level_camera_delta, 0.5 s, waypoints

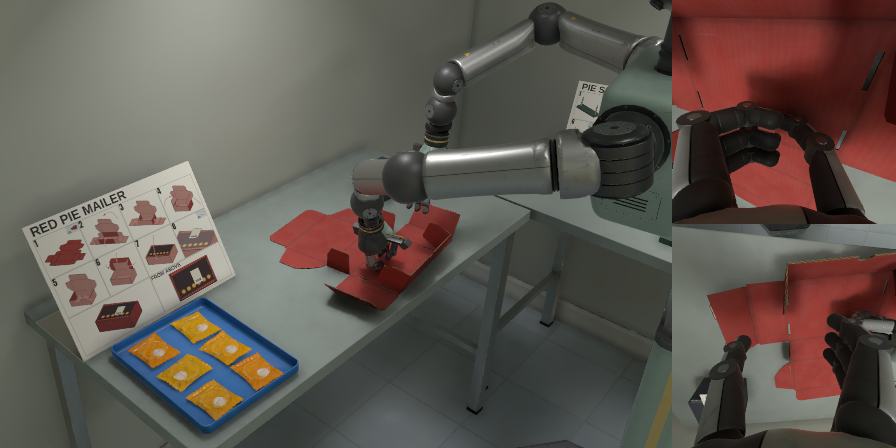R 258 911 1629, -5 100 -7, -55 -9 -83, 89, tips 0 -51 153, 23 56 148, 0 56 148, -23 56 148. L 135 1037 1507, 19 93 30, -51 36 -78, 0, tips 0 -3 142, 23 -11 108, 0 -11 108, -23 -11 108. Base. Camera 1051, 1 52 85, 100 -2 0

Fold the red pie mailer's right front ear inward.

R496502502500500499537t500479492i500512499m500513499r500512499 L501520495498500500529t500538511i500500500m500500501r500500500 B500500500
